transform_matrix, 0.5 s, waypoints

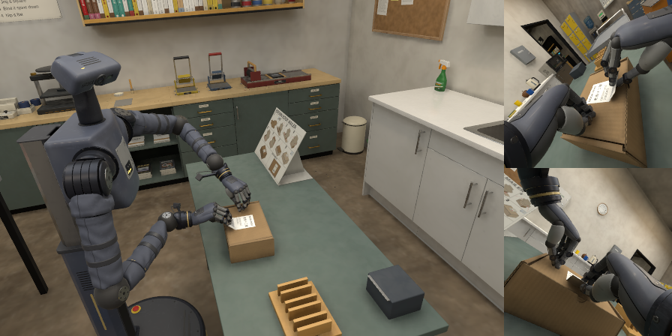R 432 -30 906, 77 2 -64, 64 2 77, 0, tips 15 38 125, 21 51 126, 4 53 125, -13 50 122, -28 50 109. L 491 46 895, 19 -30 -94, -48 80 -35, 0, tips 11 -44 121, 21 -48 125, 3 -52 126, -13 -51 122, -27 -53 109. Base. Camera 395 -1054 1664, 12 87 -47, 98 -17 -6
right matrix: -0.027 0.640 0.768 0.432 1.000 0.019 0.020 -0.030 -0.001 0.768 -0.640 0.906; gripper: 0.000; thumb: 0.015 0.038 0.125; index: 0.021 0.051 0.126; middle: 0.004 0.053 0.125; ring: -0.013 0.050 0.122; little: -0.028 0.050 0.109
left matrix: -0.856 -0.482 0.186 0.491 -0.516 0.804 -0.296 0.046 -0.007 -0.350 -0.937 0.895; gripper: 0.000; thumb: 0.011 -0.044 0.121; index: 0.021 -0.048 0.125; middle: 0.003 -0.052 0.126; ring: -0.013 -0.051 0.122; little: -0.027 -0.053 0.109
base: 0.000 0.000 0.000

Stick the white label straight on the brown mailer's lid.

right matrix: -0.027 0.640 0.768 0.439 1.000 0.018 0.021 -0.030 -0.001 0.768 -0.640 0.913; thumb: 0.015 0.047 0.122; index: 0.020 0.047 0.124; middle: 0.004 0.052 0.124; ring: -0.012 0.050 0.121; little: -0.028 0.049 0.109
left matrix: -0.856 -0.486 0.176 0.491 -0.517 0.805 -0.290 0.046 -0.001 -0.340 -0.941 0.888; thumb: 0.015 -0.046 0.122; index: 0.021 -0.046 0.124; middle: 0.004 -0.049 0.124
